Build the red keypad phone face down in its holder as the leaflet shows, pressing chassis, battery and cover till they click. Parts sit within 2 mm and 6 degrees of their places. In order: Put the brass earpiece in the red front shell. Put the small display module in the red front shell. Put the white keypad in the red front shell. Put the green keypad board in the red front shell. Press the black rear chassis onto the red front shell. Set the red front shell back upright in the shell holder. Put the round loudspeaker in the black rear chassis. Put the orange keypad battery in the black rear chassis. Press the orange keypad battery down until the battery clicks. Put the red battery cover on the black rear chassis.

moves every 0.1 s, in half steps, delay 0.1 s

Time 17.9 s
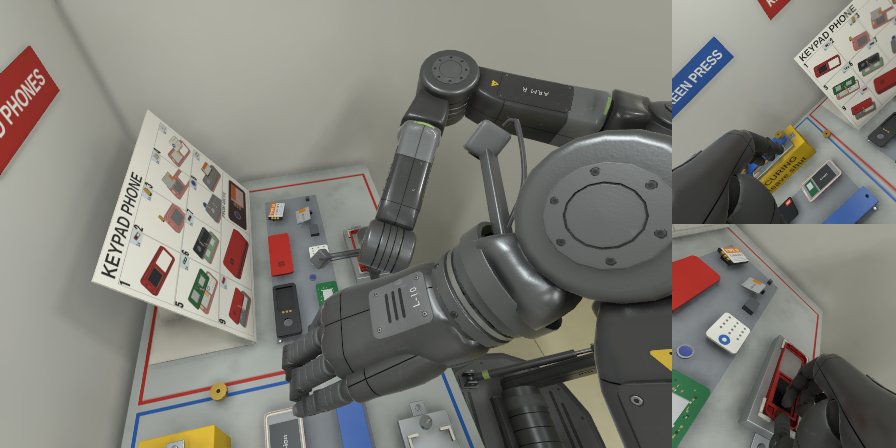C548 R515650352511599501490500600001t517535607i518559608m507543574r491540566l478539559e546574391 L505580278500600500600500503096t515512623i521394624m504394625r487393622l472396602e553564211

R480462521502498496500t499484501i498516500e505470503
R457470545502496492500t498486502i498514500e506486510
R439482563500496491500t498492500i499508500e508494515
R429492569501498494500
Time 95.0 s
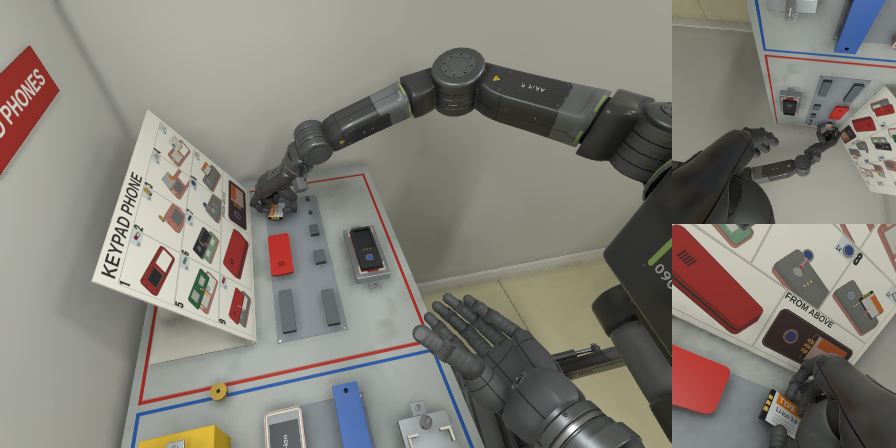C548 R460654396500600500400500504017t518524607i518569608m507543568r491540561l479540555e558580410 L522588291428484568468421447096t515525616i521383617m504381618r487381614l473387596e585548183

R505466498
R524452488500496500500m500501498r500501498l500501498
R547448474500492500500e533456532
R570462464500492500500e545458540
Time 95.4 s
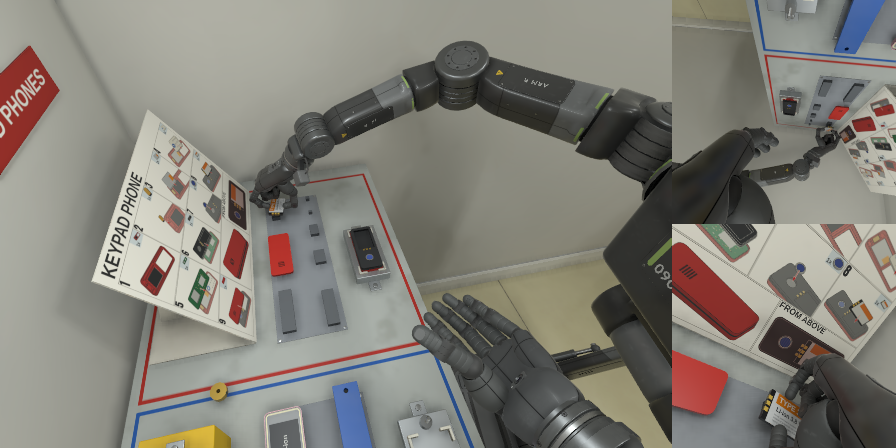C548 R462648395501600500400501503017t517524607i518569608m507543565r490540558l479540552e560577412 L522588291428484568468421447096t515525616i521383617m504381618r487381614l473387596e585548183

R586480454500492500500m500501499r499501499l500501499e551478546
R592494450500492500500e552490544
R594498451498490499500e547492540
R592496450498490499500r500502499
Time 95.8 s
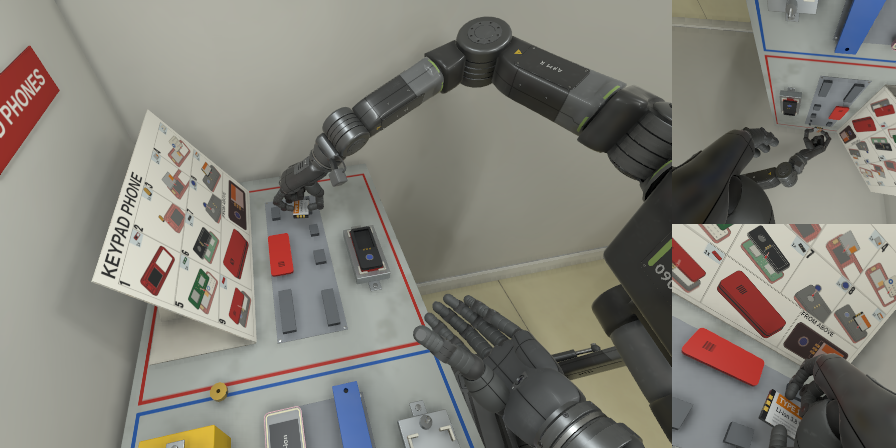C548 R477643387500600501400500498017t517524607i518569608m507545563r490541557l478541551e570571422 L522588291428484568468421447096t515525616i521383617m504381618r487381614l473387596e585548183

R592498450501492498500
R590500451501492498500
R580500457498492499500
R567504465498492499500
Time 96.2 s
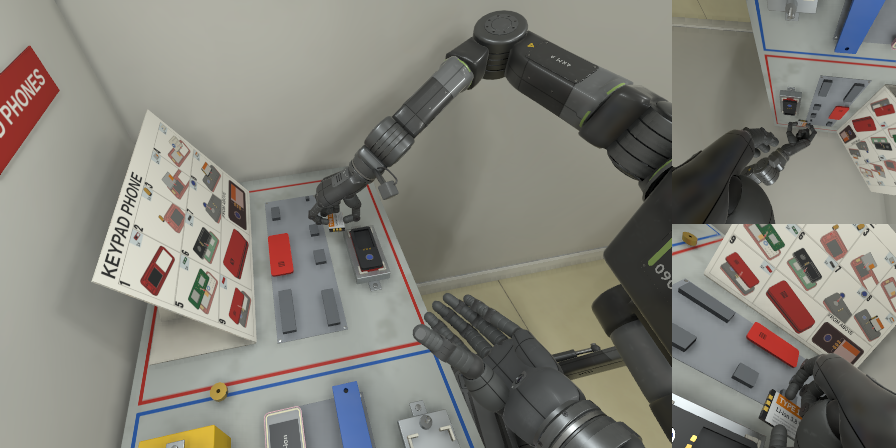C548 R499643375500600500400500490017t517524607i518569608m507545563r490543556l478542551e580571428 L522588291428484568468421447096t515525616i521383617m504381618r487381614l473387596e585548183

R553508471501490498500
R535514480501490498500
R520516488500492500500
R510510494
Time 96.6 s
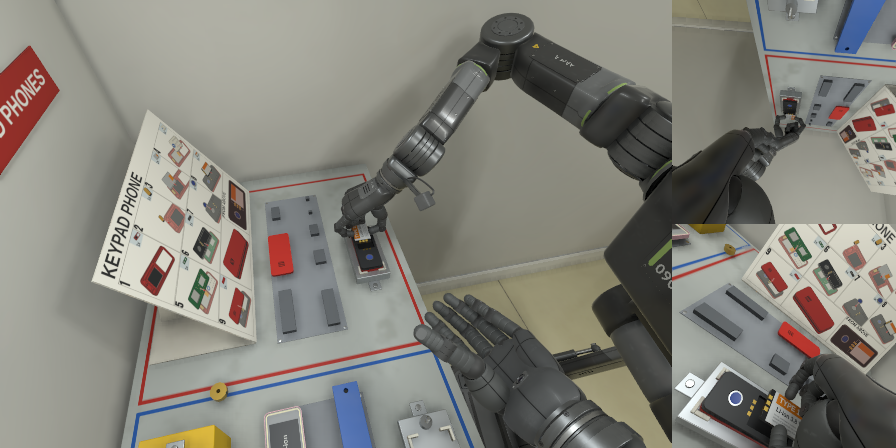C548 R511645369500600500401500484017t517524607i518569608m507545563r490543556l478542551e584573431 L522588291428484568468421447096t515525616i521383617m504381618r487381614l473387596e585548183

R505502498498498499500
hold
hold
R498500499
